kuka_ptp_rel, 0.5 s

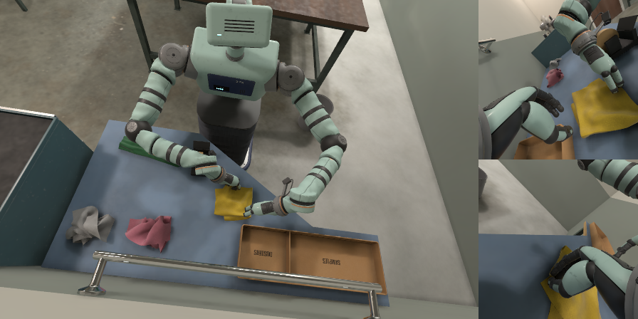R joints 83 35 -62 95 98 -69 8, 511 60 14, 0 0 -100, 11 99 0, 5, tips 14 33 102, 18 48 104, 4 52 104. L joints 78 58 -45 81 129 -78 -14, 624 153 99, -3 -15 -99, -34 93 -13, 28, tips 13 -20 104, 18 -60 105, 3 -60 105. Torso joints 118. Base. Camera 810 32 875, -44 5 -90, -11 99 11

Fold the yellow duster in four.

R: PTP_REL {A1 1.71, A2 -0.36, A3 -0.54, A4 -0.69, A5 1.40, A6 -1.68, A7 1.19}
R: GRIP(1.0)
R: SET_thumb({thumb_x -0.6, thumb_y 1.2, thumb_z 0.4})
L: PTP_REL {A1 -0.02, A2 0.04, A3 0.01, A4 0.06, A5 0.00, A6 0.02, A7 0.01}
L: GRIP(27.8)
